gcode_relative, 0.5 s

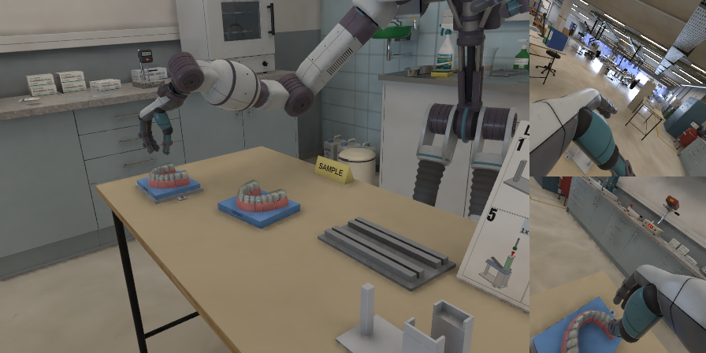R 687 -659 124, 0 -2 -100, 16 -99 3, 33, tips 22 32 153, 30 86 155, 6 85 155. L 715 221 464, 43 -81 -39, -89 -45 -5, 119, tips 21 13 152, 30 -130 154, 6 -130 154. Camera 1411 376 449, -71 -61 -34, -64 77 -6

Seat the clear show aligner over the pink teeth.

T1 G91 G1 X-61.6 Y42.1 Z61.0 A0.0 B0.0 C0.0 S50.2
T1 M100 (thumb) 0.0 -5.2 0.0
T1 M100 (index) 0.0 4.5 -0.7
T1 M100 (middle) 0.0 5.5 0.0
